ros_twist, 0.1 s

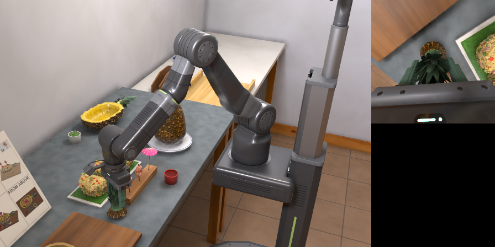R 399 443 914, 0 0 -100, 86 -50 0, 56. Base. Camera -180 1444 1807, 29 -83 -47, -93 -35 4

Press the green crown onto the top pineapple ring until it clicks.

twist: {linear: {x: 0.003, y: 0.000, z: 0.037}, angular: {x: 0.00, y: 0.00, z: 0.00}}
gripper: {position: 0.055}
cmd_vel: {linear: {x: 0.000, y: 0.000}, angular: {z: 0.00}}
